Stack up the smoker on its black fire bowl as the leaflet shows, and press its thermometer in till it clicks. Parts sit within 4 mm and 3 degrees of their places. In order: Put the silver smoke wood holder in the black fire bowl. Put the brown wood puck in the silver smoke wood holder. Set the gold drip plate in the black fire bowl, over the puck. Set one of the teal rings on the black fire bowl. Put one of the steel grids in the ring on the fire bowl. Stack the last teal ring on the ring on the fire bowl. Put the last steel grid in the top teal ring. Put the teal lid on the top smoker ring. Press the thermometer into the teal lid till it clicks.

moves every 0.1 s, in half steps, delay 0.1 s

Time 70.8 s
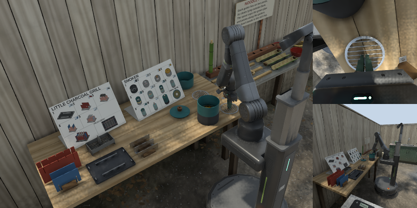C537 R599835662500600500469500595003e591687638

hold
R500484498
R500466498
R500438498
R500412498
R498394496
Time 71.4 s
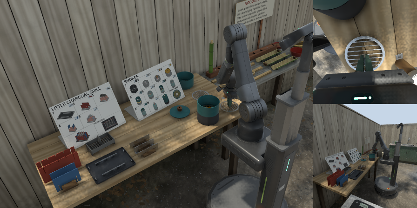C537 R599828662500600500469500595003e593682631

R496388494
R487388489
R477392484
R460402475
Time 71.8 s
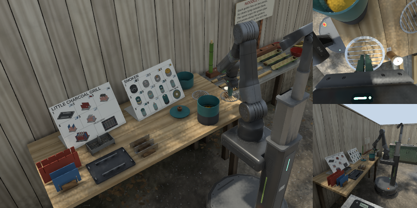C537 R598805661500600501469499595003e601671607

R442416464
R425440455
R412464446
R404486443
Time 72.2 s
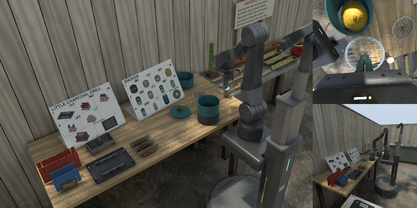C537 R587787654500600501469499595003e606667588

R404500441
R410514444
R419524450
R444528466
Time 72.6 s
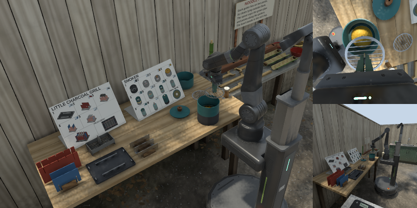C537 R567786642500600501469499595003e606666584

R471528484
R490518495
hold
R500500498
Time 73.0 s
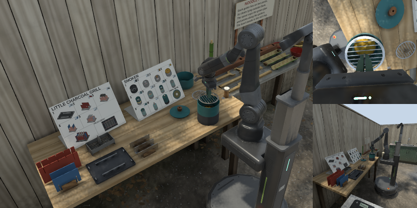C537 R559791637500600500469500595003e601667586

hold
hold
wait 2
R502510500
R502524500
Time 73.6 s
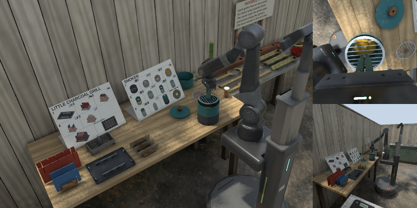C537 R559791637500600500469500595003e601667586

R502544502
R502562502
R500570500
R500568498
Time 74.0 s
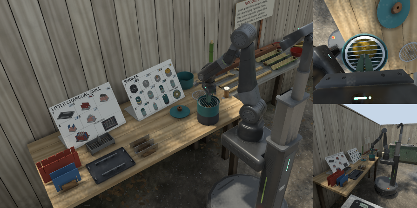C537 R560802638500600500469500595003e594669592

R500554500
R502540500
R502528500
R502520498
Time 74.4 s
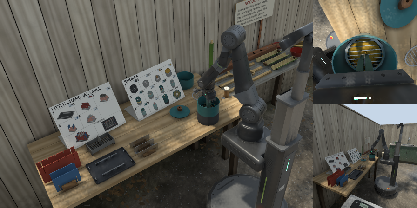C537 R560813638500600500469500595003e583672600

R502510498
hold
hold
R500500500500500500518
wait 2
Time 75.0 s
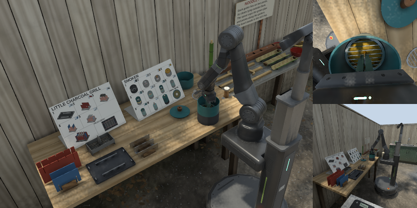C537 R560815638500600500469500595003e580674602

hold
hold
R502500498
hold
